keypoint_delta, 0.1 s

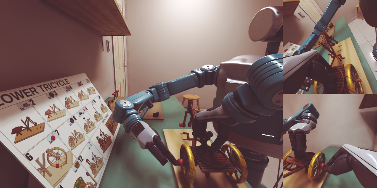R 79 258 293, 71 66 -25, -2 -34 -94, 0, tips 15 40 125, 17 52 126, 6 43 74. L 177 230 307, -1 100 0, 49 1 -87, 0, tips 15 -37 124, 16 -56 125, 6 -44 74. Base. Camera 1121, 0 25 97, 100 1 0

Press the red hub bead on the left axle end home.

R503503500500498498500498498t500504498i501494498m501500497 L497517499505500496501500504t501503500i499494501m500500499 B500500500
